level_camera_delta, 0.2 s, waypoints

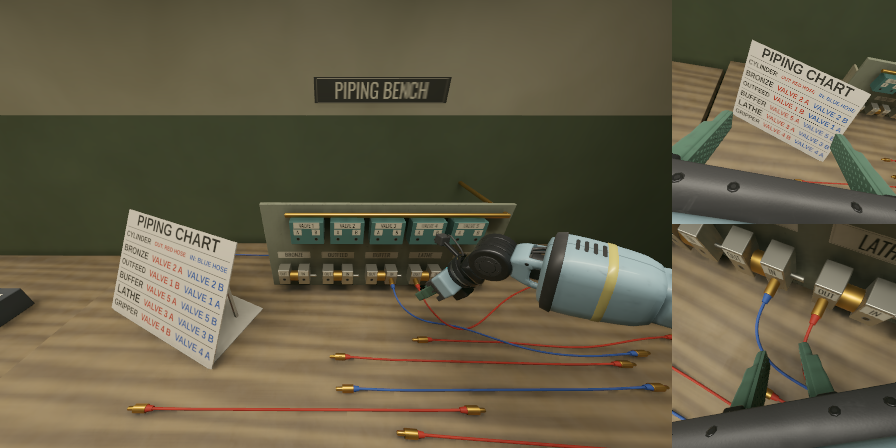R 236 445 424, -31 86 40, 79 0 61, 34. L -516 151 189, 9 55 83, 99 0 -11, 110. Base. Camera 1403, 0 49 87, 100 0 0

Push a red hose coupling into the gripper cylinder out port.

R498502489500482500500 L500500500 B500500500
